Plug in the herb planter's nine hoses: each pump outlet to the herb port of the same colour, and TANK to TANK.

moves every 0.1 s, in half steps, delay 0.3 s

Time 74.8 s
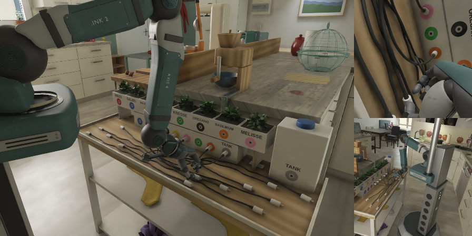C523 R515625415543587475550500586008t517531606i518565608m506544574e490489406

hold
Ri500499500
Ri500499500
R501500498498500500500
R499500496487492507500i500499500
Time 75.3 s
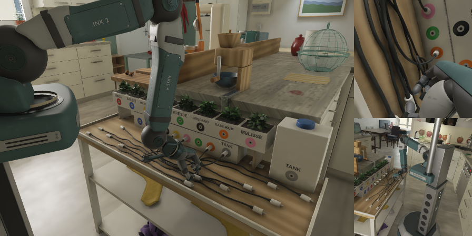C523 R515626415543587475550500586007t517531606i518564608m506544574e490491406

R498502492480486511500
R498506492484490508500
R500508494493496504500
R500508498
R500506498
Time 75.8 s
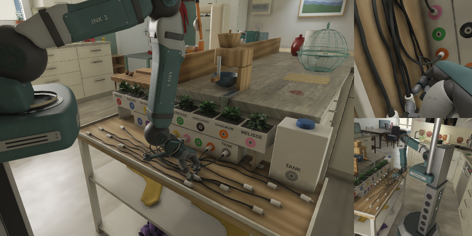C523 R515626414541586470545510589007t517531606i518563608m506544574e489488406

hold
hold
Rt501500500
Ri500499501
R500506498500500500500
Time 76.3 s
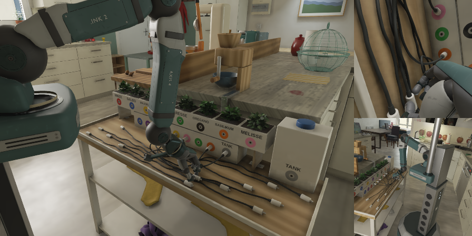C523 R515626414541586469544512589007t517531606i518563607m506544574e489488406

R502506500505506497500
R505506503511510495500i500500502
R505506503i499501502
R504510501
hold
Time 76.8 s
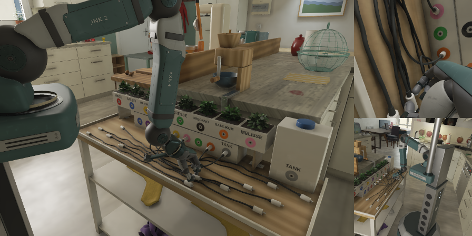C523 R515627414541586470546508588007t518531606i518561607m506544574e490489406

Ri499503502
Ri499504503
hold
Rt501501500i499505503
Ri500497502
